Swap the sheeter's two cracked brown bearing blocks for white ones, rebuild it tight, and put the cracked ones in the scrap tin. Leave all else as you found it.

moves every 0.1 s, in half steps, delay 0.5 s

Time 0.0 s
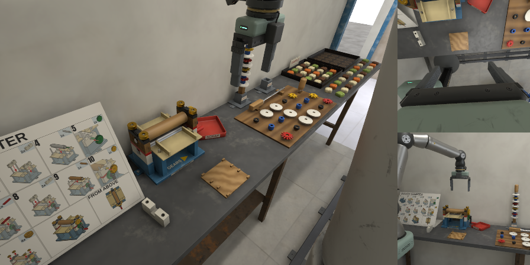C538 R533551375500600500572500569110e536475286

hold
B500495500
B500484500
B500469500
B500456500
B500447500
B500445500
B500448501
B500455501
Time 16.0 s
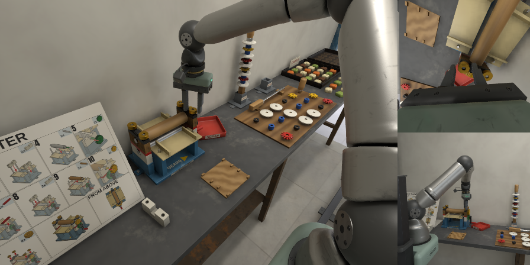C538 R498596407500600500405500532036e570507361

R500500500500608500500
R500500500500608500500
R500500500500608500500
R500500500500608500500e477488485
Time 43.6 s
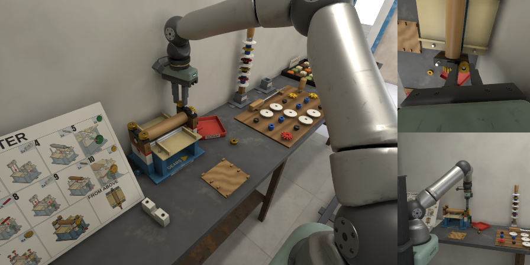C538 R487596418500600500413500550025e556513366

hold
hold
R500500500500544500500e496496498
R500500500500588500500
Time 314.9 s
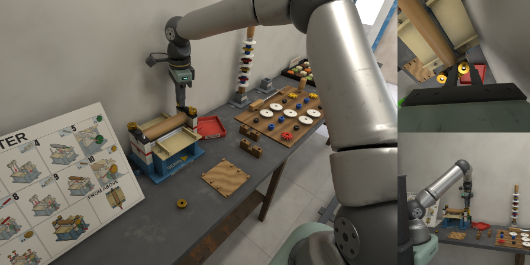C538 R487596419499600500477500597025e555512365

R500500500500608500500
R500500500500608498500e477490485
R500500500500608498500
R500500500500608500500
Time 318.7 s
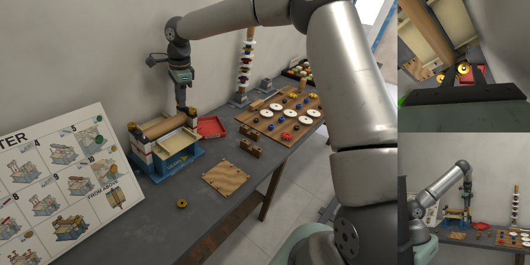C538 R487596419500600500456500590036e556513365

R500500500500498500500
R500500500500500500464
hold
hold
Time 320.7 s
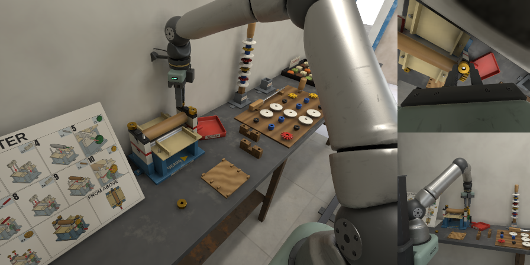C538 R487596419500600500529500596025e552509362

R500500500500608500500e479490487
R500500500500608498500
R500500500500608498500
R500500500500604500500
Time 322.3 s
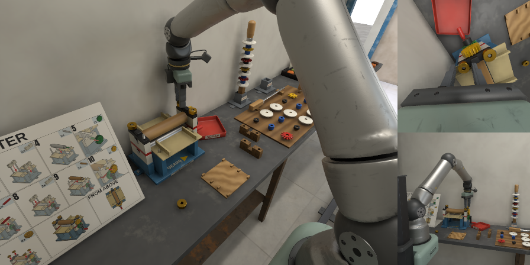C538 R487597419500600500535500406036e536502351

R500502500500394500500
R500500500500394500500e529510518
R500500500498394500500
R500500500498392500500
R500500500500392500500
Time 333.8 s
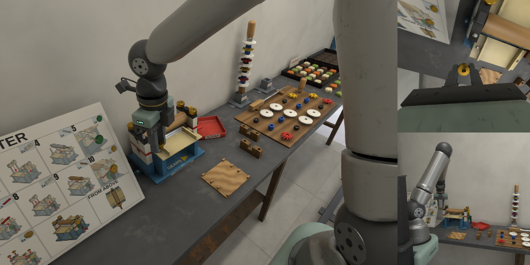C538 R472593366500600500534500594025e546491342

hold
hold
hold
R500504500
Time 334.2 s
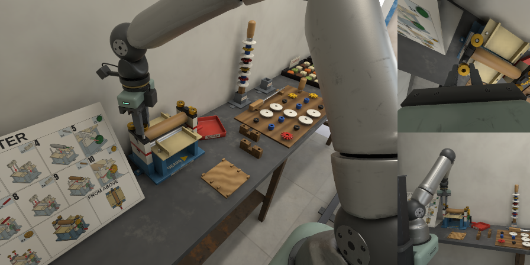C538 R464592374500600500524500597025e542496347

R498508500502500500500
R498514500
R500516500
R500514500e501510510
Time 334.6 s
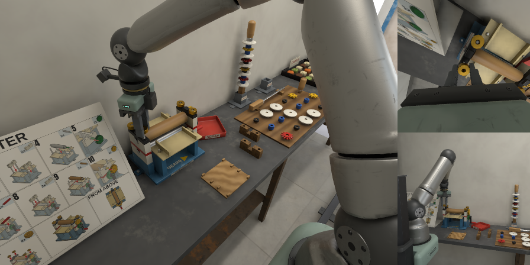C538 R464594374500600500523500597025e542497348

R500508500
R500504500
R500502500
hold
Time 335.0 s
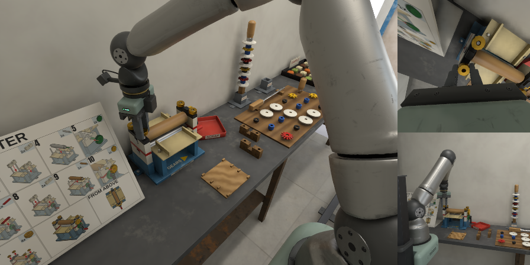C538 R464596374500600501523499597025e541497348

hold
R500504500500500500511
hold
hold
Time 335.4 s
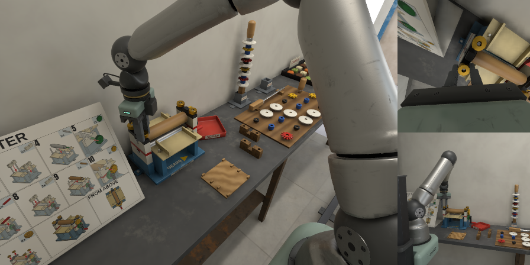C538 R464598374500600501523500597025e541498350

hold
R500494500
R500486500
R500486500500478500500
R500492500500438500500
R500498500500408500500
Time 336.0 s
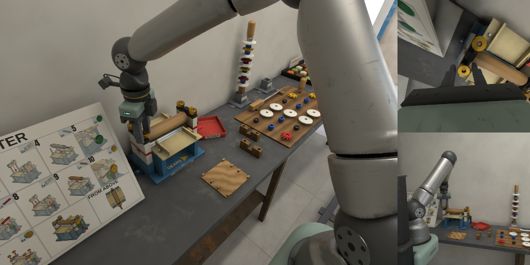C538 R464598374500600501523500597036e541499350

R500502500500398500500e520526533
R500502500500398500500
R500500500500398500500
R500500500500402500500
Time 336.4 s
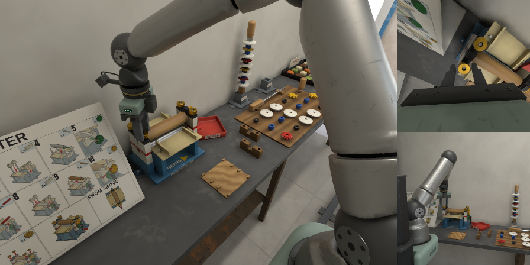C538 R464596374500600501510499600036e542498349

R500500500500414500500e515528527
R502500500500438500500
R500500500500472500500
hold
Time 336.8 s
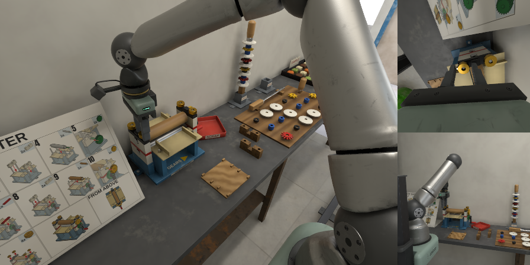C538 R464596374499600500437500578036e546503356

hold
R500500500500500500464
hold
hold
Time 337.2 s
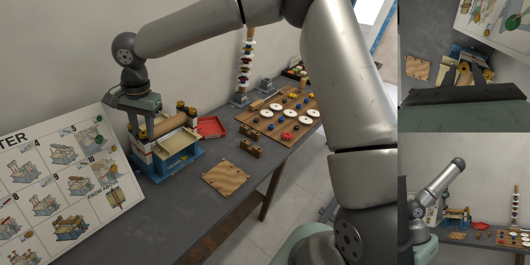C538 R464596374500600500405500532036e549508361

hold
R500500500500522500500
R500500500500560500500
R500500500500588500500
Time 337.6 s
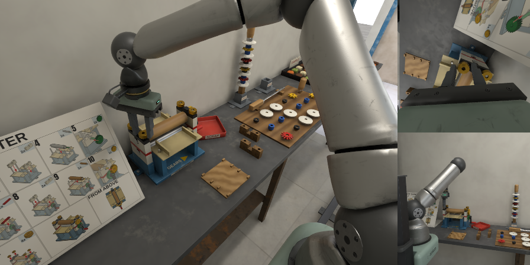C538 R464596374500600500405500531025e549508361

R500500500500600500500e483474475
R500500500500606500500
R500500500500608500500
R500500500500608500500e480478471
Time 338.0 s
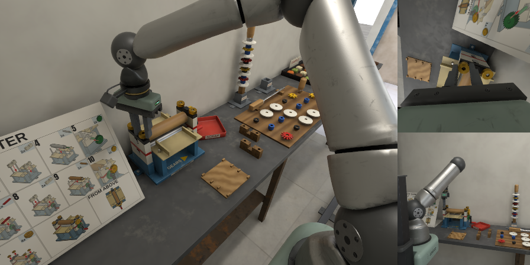C538 R464596374500600500410500544025e549508361

R500500500500608500500
R500500500500608500500
R500500500500606500500
R500500500500606500500e481486475
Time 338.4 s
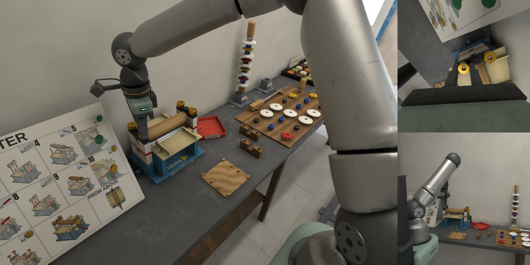C538 R464596374499600500467500595025e545502355

R500500500500608500500
R500500500500608500500
R500500498500608500500
R500500498500608500500
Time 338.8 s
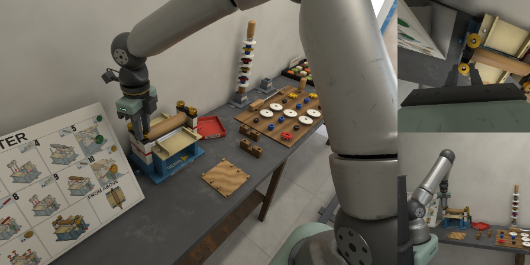C538 R464596374500600500548500588025e540496347

R500500498500608500500e483494481
R500500498500606500500
R500500498500606500500
R500500498500598500500
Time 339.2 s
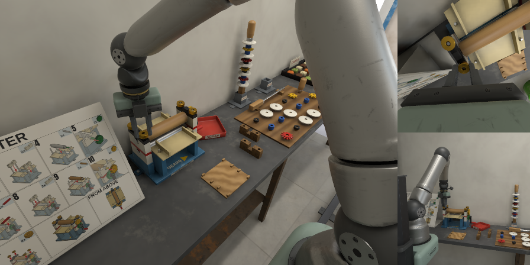C538 R464596374500600500597500523025e536493341

R500500500500582500500
R500500500500560500500
R500500500500538500500
R500500500500520500511
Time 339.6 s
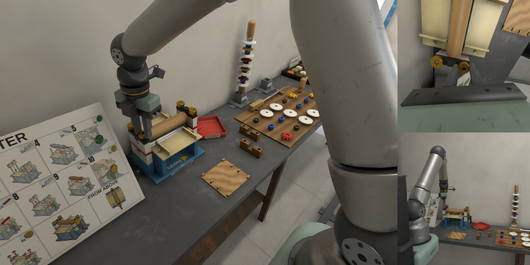C538 R464596374500600500583500444025e531491336

hold
hold
hold
hold
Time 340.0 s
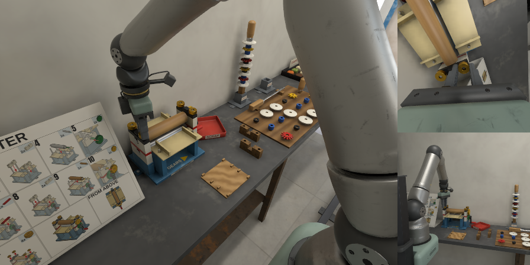C538 R464596374500600500540500408025e528490331

hold
R500502500500456500500
R500502500500412500500e519506523
R500500500500398500500
R500500500500394500500
R500500498500392500500
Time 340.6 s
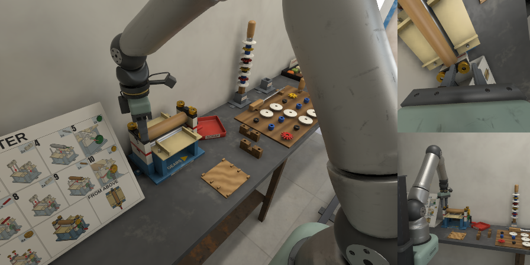C538 R464596374500600500535500406036e527490331

R500500500500392500500e523510527
R500500500498392500500
R500500502498394500500
R500500500500394500500
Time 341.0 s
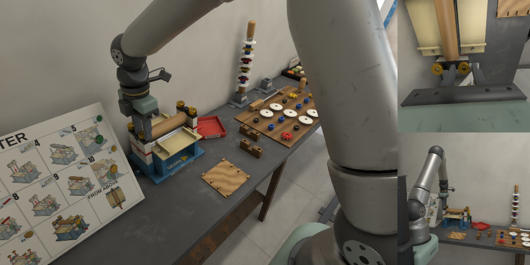C538 R464596375500600500578500437036e530491334

R500500500500392500500e520514529
R500500500500392500500
R500500500500394500500
R500500498500394500500e522520531
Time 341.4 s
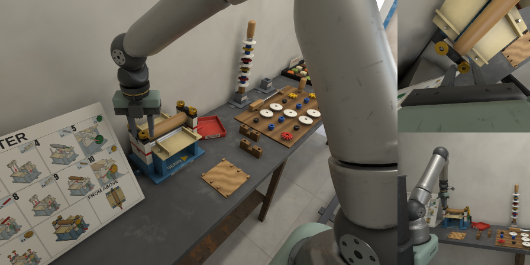C538 R464596374500600500599500516036e535493340

R500500500500394500500
R500502502500392500500
R498502500500392500500e520526533
R500500500500394500500
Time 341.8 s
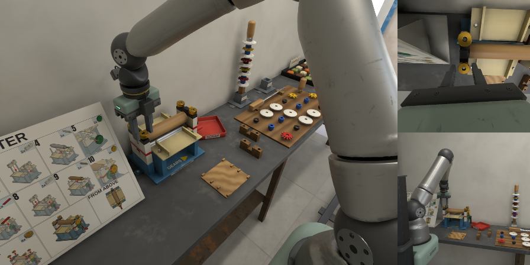C538 R464596374500600500546500589036e540497347

R502500500500396500500
R500500498500404500500e519530527
R500500500500420500500
R500500502500454500500
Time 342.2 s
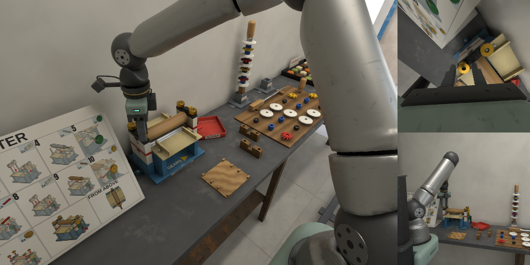C538 R464596374500600500465500594036e545502355

R500500500500486500500
hold
R500500500500500500464
hold
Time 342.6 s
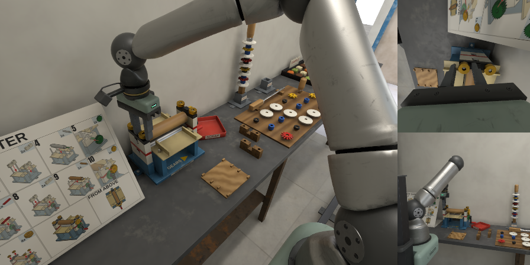C538 R464596374500600500410500544036e549508361

hold
hold
R500500500500508500500
R500500500500540500500
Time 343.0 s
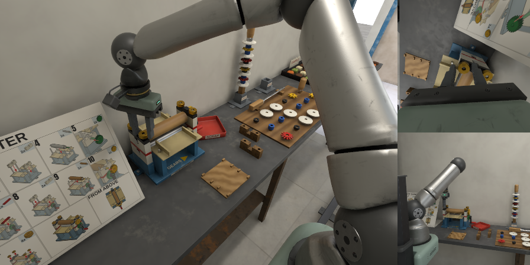C538 R464596374500600500405500532036e549509361

R500500500500574500500
R500500500500596500500e485474477
R500500500500604500500
R500500500500606500500
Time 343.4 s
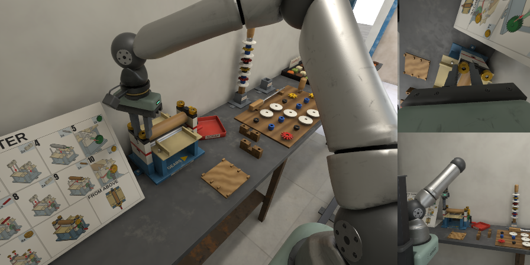C538 R464596374500600500405500532025e549509361

R500500500500608500500
R500500500500608500500e482480471
R500500500500608500500
R500500500500608500500
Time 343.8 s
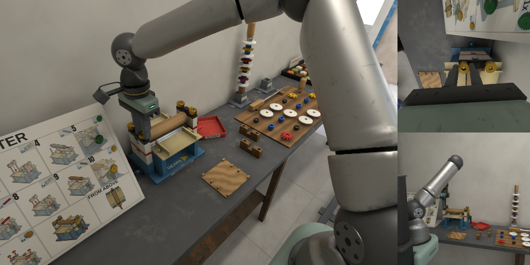C538 R464596374500600500432500573025e546504357

R500502500500608500500
R500502500500608500500e479486475
R500502500500606500500
R500502500500606500500
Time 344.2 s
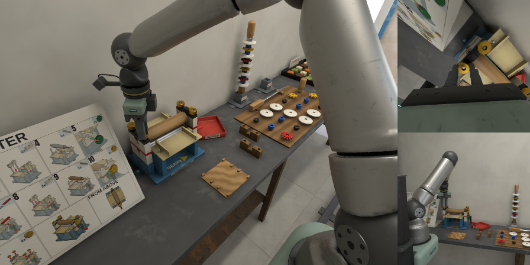C538 R464596374500600500508500600025e542499350

R500502500500608498500
R500502500500608500500e481492479
R500500500500608500500
R500500500500608500500
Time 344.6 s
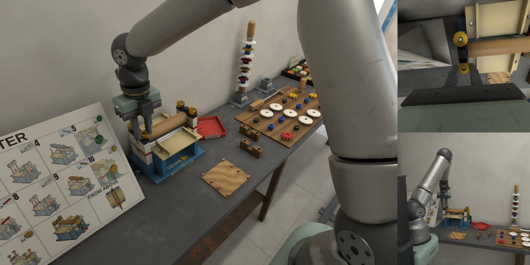C538 R464596374500600500585500552025e536494342

R500500500500604500500
R500500500500590498500
R500500500500572498500e491498489
R500500500500548500500
